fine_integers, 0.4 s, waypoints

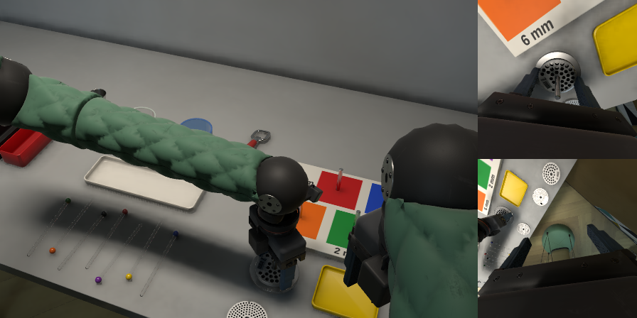R 628 -129 284, 0 0 -100, 0 -100 0, 110. L 653 137 23, 0 0 -100, 0 -100 0, 69. Camera 373 -296 765, 32 66 -68, 89 -45 -1
62795,-12883,28440,31404,1,-36,11000,65306,13740,2254,-31408,-4,13,6920

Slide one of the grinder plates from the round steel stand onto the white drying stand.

62769,-12842,28430,31395,-3,-30,11000,65306,13743,4754,-31433,15,39,5937
